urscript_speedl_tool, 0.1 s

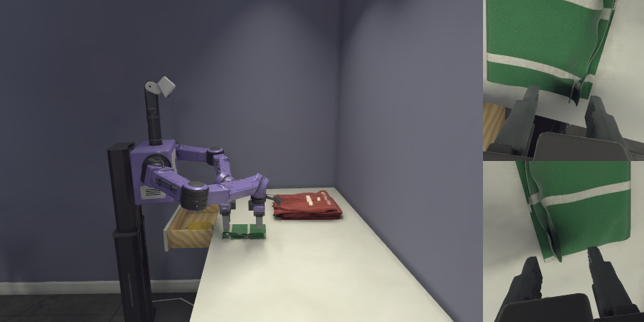R 61 576 1356, 1 95 31, 3 -31 95, 50. L -88 586 1378, 0 99 16, -3 16 -99, 50. Base. Camera 1456, -1 21 98, 100 3 0

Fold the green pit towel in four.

speedl(in_tool([0.002, -0.042, -0.083, 0.41, -0.03, 0.38]), a=5) # right
rq_move(120) # right
speedl(in_tool([0.011, -0.045, -0.065, -0.20, 0.03, 0.28]), a=5) # left
rq_move(118) # left
set_base([0.000, 0.000, 0.00])
